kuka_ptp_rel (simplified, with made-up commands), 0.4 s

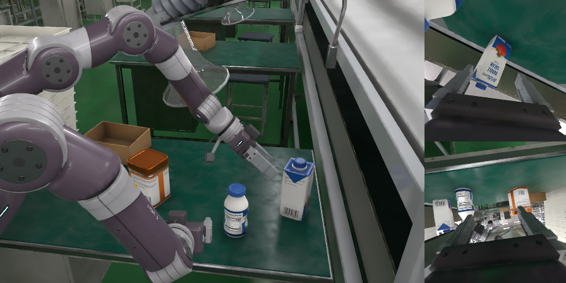R joints -28 61 17 77 -84 -56 29, 435 218 119, -11 88 -47, -99 -12 0, 94. L joints 37 67 -6 86 -78 -33 62, 610 462 127, 76 -8 -65, -10 96 -25, 94. Torso joints 798. Camera 591 -374 653, -14 87 -48, 99 15 0

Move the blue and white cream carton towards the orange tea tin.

L: PTP_REL {A1 -1.03, A2 7.55, A3 -2.06, A4 -11.00, A5 -8.80, A6 -3.61, A7 -1.61}
